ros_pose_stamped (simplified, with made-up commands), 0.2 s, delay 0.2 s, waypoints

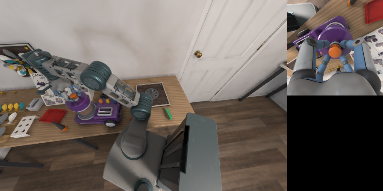R 542 -102 281, -1 0 -100, 66 -75 0, 51, tips 0 -35 157, 35 0 158, 0 35 158, -35 0 157. Base. Head -69 52. Camera -32 93 778, 22 -57 -79, -93 -36 0
pose: {position: {x: 0.5415, y: -0.1024, z: 0.2813}, orientation: {x: -0.935, y: -0.355, z: 0.004, w: 0.000}}
gripper: {position: 0.0506}
thumb: {thumb_x: 0.0000, thumb_y: -0.0348, thumb_z: 0.1571}
index: {index_x: 0.0346, index_y: 0.0000, index_z: 0.1576}
middle: {middle_x: 0.0000, middle_y: 0.0348, middle_z: 0.1577}
ring: {ring_x: -0.0348, ring_y: 0.0000, ring_z: 0.1575}
base: {forward: 0.0000, left: 0.0000, turn_left: 0.000}
head: {pan: -1.204, tilt: 0.907}

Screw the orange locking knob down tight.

pose: {position: {x: 0.5415, y: -0.1028, z: 0.2826}, orientation: {x: -0.677, y: -0.736, z: 0.003, w: 0.001}}
gripper: {position: 0.0503}
thumb: {thumb_x: 0.0000, thumb_y: -0.0351, thumb_z: 0.1571}
index: {index_x: 0.0354, index_y: 0.0000, index_z: 0.1576}
middle: {middle_x: 0.0000, middle_y: 0.0349, middle_z: 0.1576}
